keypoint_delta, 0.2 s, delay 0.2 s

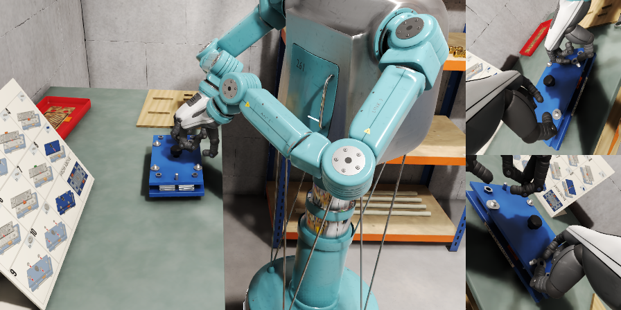R -87 582 1100, 0 100 0, -91 0 -41, 7, tips 18 31 107, 18 61 108, 6 44 68. L -58 542 963, 0 100 0, 91 0 -40, 13, tips 17 -27 107, 17 -67 108, 6 -44 74. Base. Camera 635, 2 49 87, 100 -5 0

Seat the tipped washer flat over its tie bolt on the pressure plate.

R500486500496499498504499502t500502498i501496498m500501498 L500500500496500502504500498t500500500i500500500m500500499 B500500500
